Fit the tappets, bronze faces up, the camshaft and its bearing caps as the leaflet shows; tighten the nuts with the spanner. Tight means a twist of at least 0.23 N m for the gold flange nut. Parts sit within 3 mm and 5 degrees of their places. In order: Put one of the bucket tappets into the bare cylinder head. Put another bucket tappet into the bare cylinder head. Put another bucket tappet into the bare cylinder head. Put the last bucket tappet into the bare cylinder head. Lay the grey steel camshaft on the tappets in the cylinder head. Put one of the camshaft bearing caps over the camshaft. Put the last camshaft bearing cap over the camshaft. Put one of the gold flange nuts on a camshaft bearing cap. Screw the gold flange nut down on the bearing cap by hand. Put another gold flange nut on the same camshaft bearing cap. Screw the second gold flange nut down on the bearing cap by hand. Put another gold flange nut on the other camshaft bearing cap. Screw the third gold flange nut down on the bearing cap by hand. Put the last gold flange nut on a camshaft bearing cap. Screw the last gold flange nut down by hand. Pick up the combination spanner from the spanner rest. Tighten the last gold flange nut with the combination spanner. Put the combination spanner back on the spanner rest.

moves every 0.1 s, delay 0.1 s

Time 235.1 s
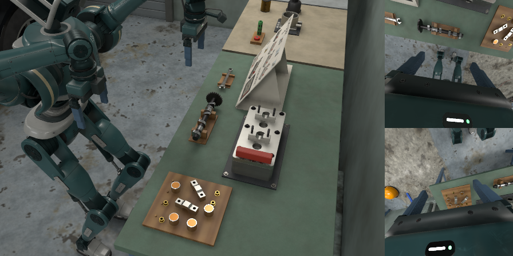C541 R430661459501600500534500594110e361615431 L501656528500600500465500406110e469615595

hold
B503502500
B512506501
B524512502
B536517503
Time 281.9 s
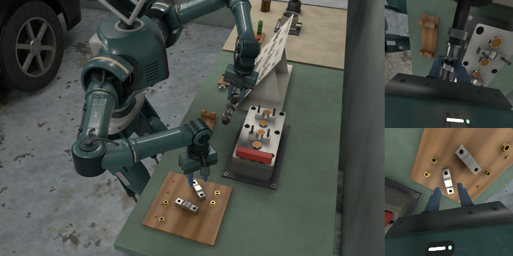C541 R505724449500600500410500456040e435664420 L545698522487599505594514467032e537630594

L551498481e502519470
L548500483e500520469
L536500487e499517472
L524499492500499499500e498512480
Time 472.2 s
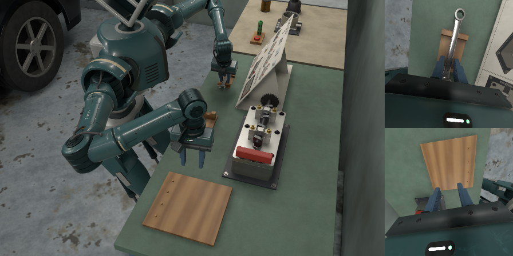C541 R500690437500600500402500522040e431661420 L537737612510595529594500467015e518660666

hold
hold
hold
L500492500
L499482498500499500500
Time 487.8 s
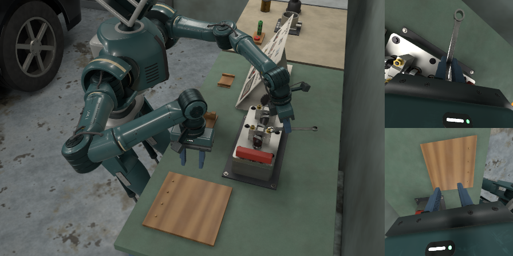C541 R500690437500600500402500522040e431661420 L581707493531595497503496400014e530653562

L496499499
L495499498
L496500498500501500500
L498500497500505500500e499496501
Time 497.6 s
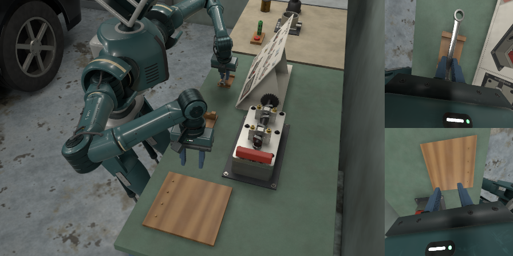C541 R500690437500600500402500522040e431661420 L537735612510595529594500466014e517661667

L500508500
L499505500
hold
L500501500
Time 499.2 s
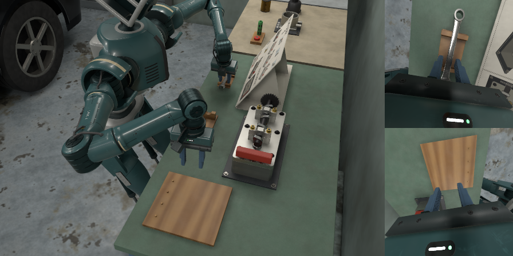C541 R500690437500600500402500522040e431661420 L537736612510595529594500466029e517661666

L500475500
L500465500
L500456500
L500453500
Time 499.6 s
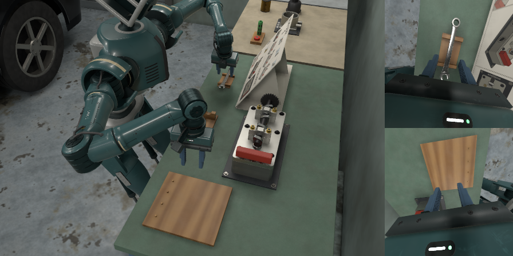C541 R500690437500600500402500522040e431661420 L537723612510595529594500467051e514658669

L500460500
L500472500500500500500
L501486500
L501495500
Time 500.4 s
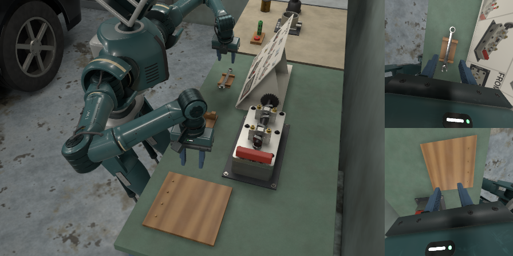C541 R500690437500600500402500522040e431661420 L537710612511595529594500466051e513656669

hold
hold
hold
hold
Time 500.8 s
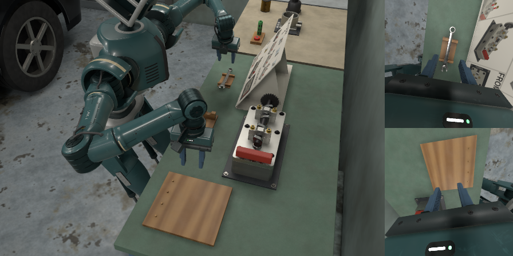C541 R500690437500600500402500522040e431661420 L537710612511595529594500466051e513656669

done
